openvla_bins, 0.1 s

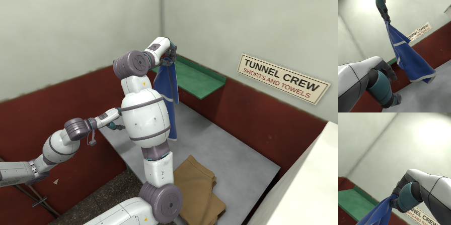R 0 -225 745, 40 14 91, 41 -91 -4, 0, tips 21 46 154, 28 68 156, 6 65 154. L -236 51 964, 49 26 83, -56 83 7, 44, tips 21 -26 153, 30 -90 154, 6 -90 154. Base. Camera 952, 0 -74 -67

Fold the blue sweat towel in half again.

128 128 128 128 128 128 0 128 128 128 128 128 128 128 128 128 129 127 131 121 131 126 106 128 128 128 128 128 128 128 128 128 128 128 128
